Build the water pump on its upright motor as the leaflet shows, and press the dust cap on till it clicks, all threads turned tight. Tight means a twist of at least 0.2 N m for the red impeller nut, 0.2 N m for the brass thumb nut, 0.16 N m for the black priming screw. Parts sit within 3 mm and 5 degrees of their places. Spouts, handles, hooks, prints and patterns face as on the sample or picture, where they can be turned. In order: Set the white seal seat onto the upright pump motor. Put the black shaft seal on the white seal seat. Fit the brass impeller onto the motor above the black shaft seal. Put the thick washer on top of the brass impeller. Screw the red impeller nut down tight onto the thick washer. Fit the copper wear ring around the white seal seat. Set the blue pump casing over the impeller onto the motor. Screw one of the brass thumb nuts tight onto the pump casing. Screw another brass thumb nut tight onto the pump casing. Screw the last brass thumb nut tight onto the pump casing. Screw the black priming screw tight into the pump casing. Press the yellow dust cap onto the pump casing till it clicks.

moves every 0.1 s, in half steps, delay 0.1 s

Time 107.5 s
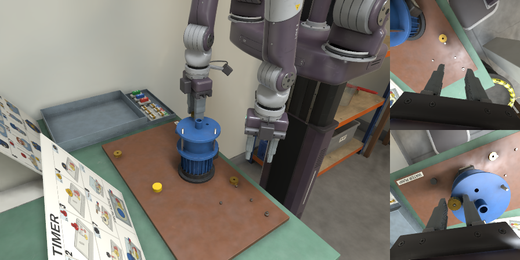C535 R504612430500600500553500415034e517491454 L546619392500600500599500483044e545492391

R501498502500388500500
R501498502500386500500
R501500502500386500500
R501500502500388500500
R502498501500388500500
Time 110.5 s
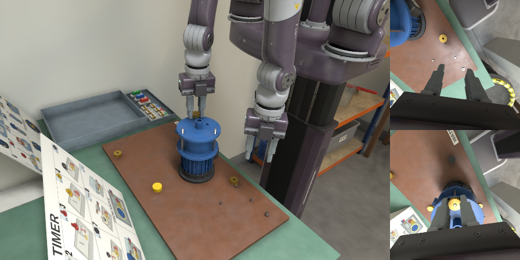C535 R504612430500600500598500522024e517491453 L545619392500600500599500483044e545492391

R502498499498538499500
R502498499498544501500
R502498499499570502500
R502498499500598500500
R502498499500612500500
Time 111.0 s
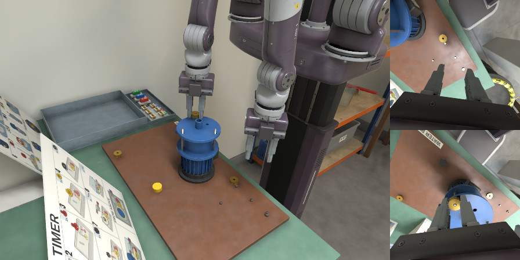C535 R504612430500600500598500478024e517491453 L545619392500600500599500483044e545492391

R502498499498614501500
R502498501498614501500
R502498501500616500500
R502498501500614500500
R502498501500614500500
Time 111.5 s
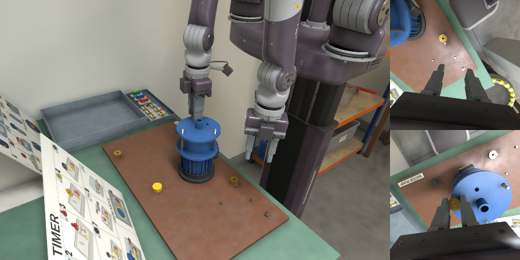C535 R504612430500600500530500405024e517491454 L546619392500600500599500483044e545492391

R502498501499614502500
R502496501499612502500
R502496501499612502500
R502496501498612499500
R502496501498614501500
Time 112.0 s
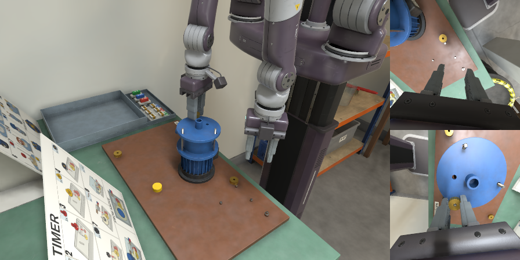C535 R504612430500600501433500426024e517491454 L546619391500600500599500483044e545492391

R502496501499612502500
R502496501499614502500
R502496501500604500500
R502496501500566500500
R504496501499526502500
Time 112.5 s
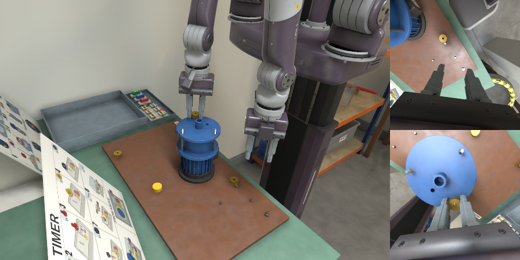C535 R504612430500600500402500519024e517491454 L546619392500600500599500483044e545492391

hold
hold
R504496501500456500510
R504496501500412500500
R504496501500392500500
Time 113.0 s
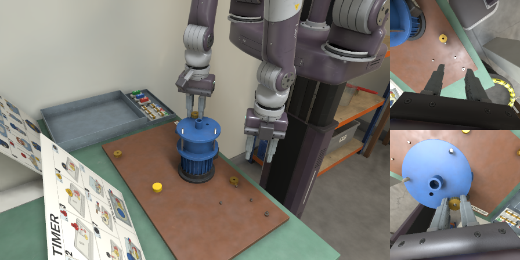C535 R504612430500600500402500520029e517491454 L545619392500600500599500483044e545492391

R502498501500394500500
R499500502500394500500
R499500502500396500500
R499500502500394500500
R501498502500394500500
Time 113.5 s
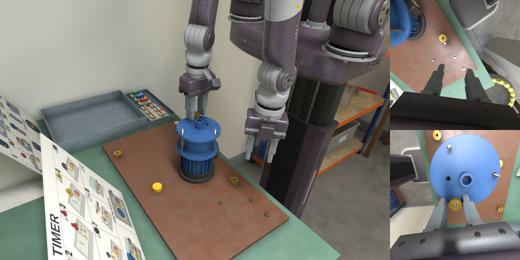C535 R505612430500600500430500429034e517491453 L546619391500600500599500483044e545492391

R501498502500396500500
R501498502500394500500
R501500502502394501500
R501500502502396501500
R501498502501394498500
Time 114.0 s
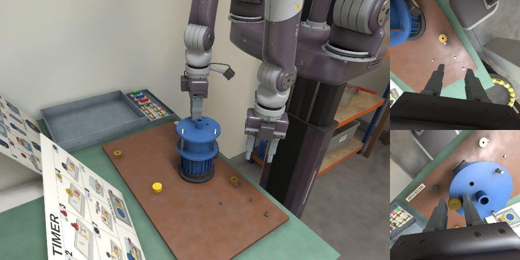C535 R505612430500600500520500402034e517491453 L546619392500600500599500483044e545492391

R501498502501394498500
R501498502500394500500
R501498502500394500500
R501498502500394500500
R501498502500394500500
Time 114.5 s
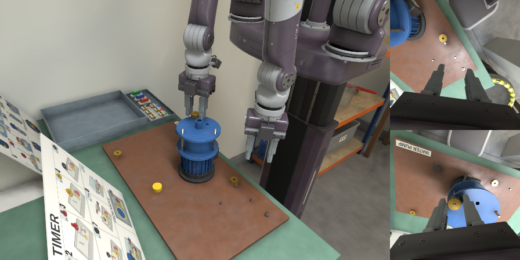C535 R505612430500600500592500462034e517490453 L546619392500600500599500483044e545492391

R502498501500394500500
R502500501500394500500
R501500502500394500500
R499498502500394500500
R499498502500394500500
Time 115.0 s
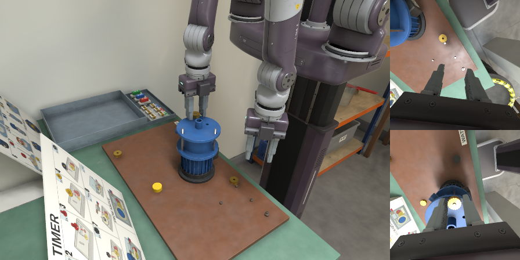C535 R505612430500600500583500555034e517491453 L546619391500600500599500483044e545492391

R501498502500396500500
R501498502500394500500
R501498502500394500500
R501498502500394500500
R501498502500396500500
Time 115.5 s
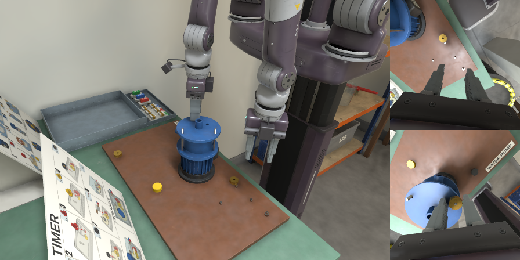C535 R505612430500600501500499600034e517490453 L546619392500600500599500483044e545492391

R501500502500394500500
R501500502498400499500
R502498501498438499500
R500498500500486500466
R499498502500544500500
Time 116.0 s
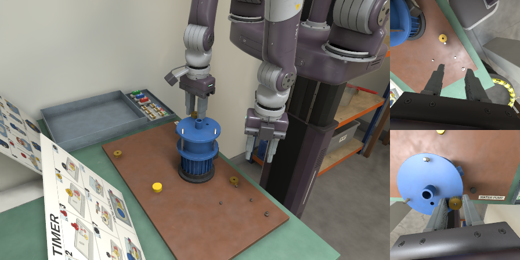C535 R505612430500600500425500566034e517490453 L546619391500600500599500483044e545492391

R502498501500588500500
R502498501499610502500
R502498501499614502500
R502498501500616500500
R502498501500614500500
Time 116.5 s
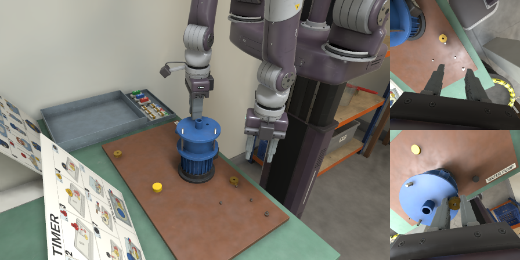C535 R504612430500600500488500599024e517490453 L546619392500600500599500483044e545492391

R504498501500614500500
R502498501500612500500
R502498501499614502500
R502498501499614502500
R502498501498612499500
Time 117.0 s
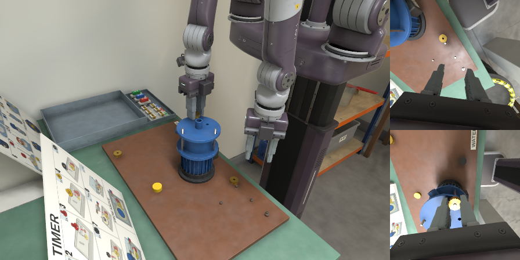C535 R504612430500600501581500559024e517490453 L546619392500600500599500483044e545492391

R502498501498614499500
R502498501499614502500
R502498501499612502500
R502498501499612502500
R502498501500612500500
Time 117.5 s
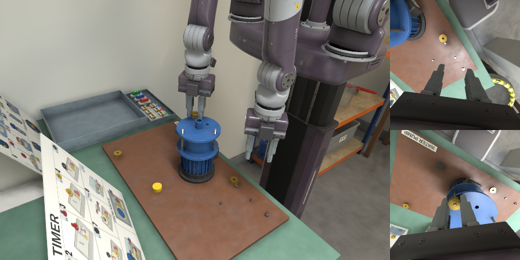C535 R504612430500600500592500460024e517491453 L546619392500600500599500483044e545492391

R502498501499612502500
R502498501499614502500
R502498501500614500500
R502496501498614499500
R502496501499614502500
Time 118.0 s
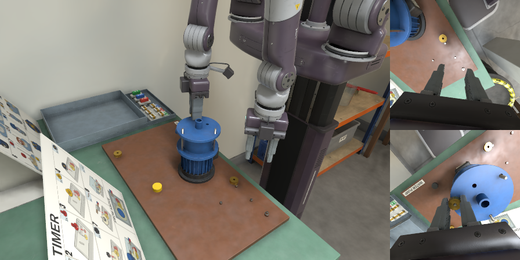C535 R504612430500600500512500401024e517491453 L546619392500600500599500483044e545492391

R502498501500486500500
hold
hold
hold
hold
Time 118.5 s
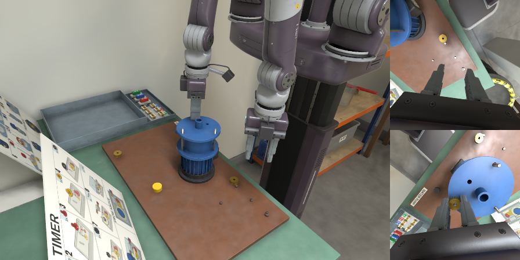C535 R504612430500600500497500400024e517491453 L546619392500600500599500483044e545492391

R502498501500522500500
R502498501500546500500
R502498501500558500500
R502498501500554500500
R502498501500536500500
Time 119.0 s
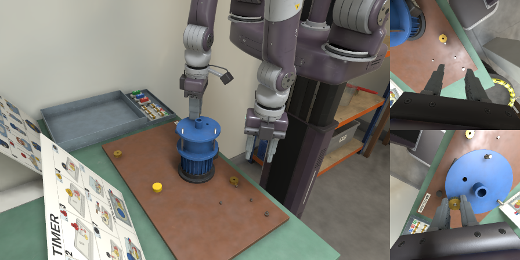C535 R504612430500600500472501404024e517491453 L546619392500600500599500483044e545492391

hold
hold
R501498502500502500510
R501496502
R499482502 L499496504
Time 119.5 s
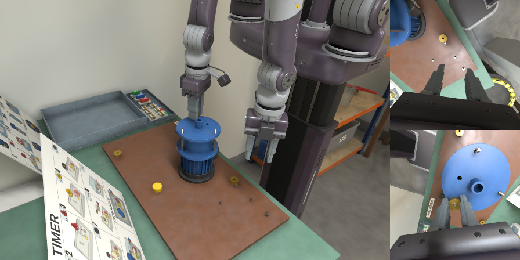C535 R505612430500600500458501409029e517491453 L546619392500600500599500483044e545492391

R495468503500498500500 L495498511
R478468504500488500500 L485522523
R455476504500478500510 L476552533
R426502506500464500500 L468580541
R407528506500452500500 L463592543
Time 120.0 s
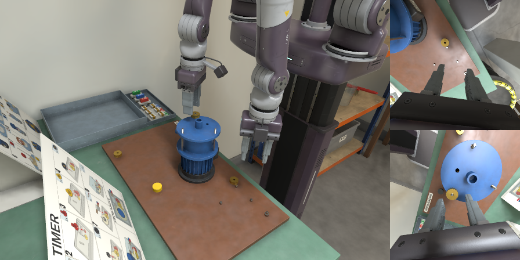C535 R500606430500600500465500406044e515487456 L543625395500600500598500483044e540497394

R398544506500448500500 L468590541
R400552507500448500500 L476574533
R404558508499446502500 L488554521
R407562506499446504500 L495532511
R407566506499446502500 L499514504
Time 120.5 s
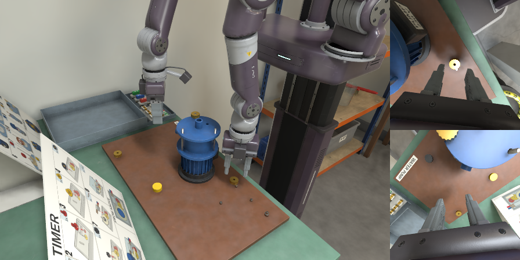C535 R473617431502600500511500401044e498501457 L535646404501600500599499483044e529519402

R407566505499446502500
R411570506499446502500 L502500501
R415572507499448502500
R430568505499458504500
R447560503499470504500
